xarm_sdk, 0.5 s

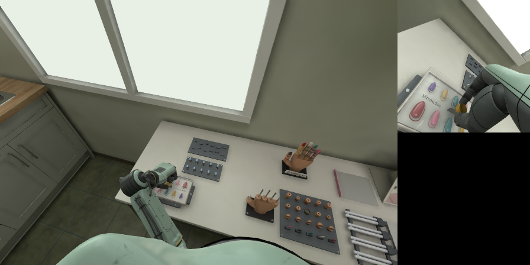R 279 407 67, 7 -14 -99, 95 30 3, 7, tips 18 37 148, 21 72 150, 8 54 76, -14 52 67. Base. Head 41 49. Camera 87 48 848, 50 44 -75, 66 -75 0
arm.set_servo_cartesian([278.9, 406.7, 67.4, 178.3, 9.0, 107.0])
arm.set_gripper_position(51)
arm.move_thumb(18.2, 37.0, 148.0)
arm.move_index(21.1, 72.5, 149.7)
arm.move_middle(8.2, 53.6, 76.1)
arm.move_ring(-14.2, 51.5, 67.1)
base.move(0.0, 0.0, 0.0)
head.move(41.2, 48.6)

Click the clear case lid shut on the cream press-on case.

arm.set_servo_cartesian([279.9, 407.1, 69.1, 178.8, 9.5, 107.3])
arm.set_gripper_position(0)
arm.move_thumb(17.9, 36.5, 148.2)
arm.move_index(21.2, 73.2, 149.7)
arm.move_middle(8.2, 53.7, 76.0)
arm.move_ring(-14.3, 51.6, 67.0)
base.move(0.1, 0.0, 0.0)
head.move(41.1, 48.6)
